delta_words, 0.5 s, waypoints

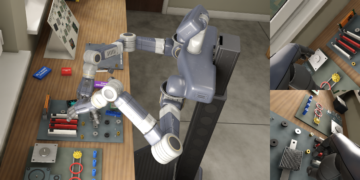R -106 1189 1215, -2 100 -1, -14 -1 -99, 15, tips 15 26 124, 15 68 125, 7 43 74, -10 40 66, -22 39 60. L -98 1046 978, 0 100 0, 98 0 -20, 96, tips 15 12 123, 21 -106 124, 4 -106 125, -13 -107 122, -28 -104 102. Base. Camera 1293, 7 66 75, 99 -11 0

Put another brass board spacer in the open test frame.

R left 17 down 47 near 56 cw 4 tipright 1 close 1t500500500i500499500m500501499l500500500 L right 0 cw 1 tipleft 1 B500500500
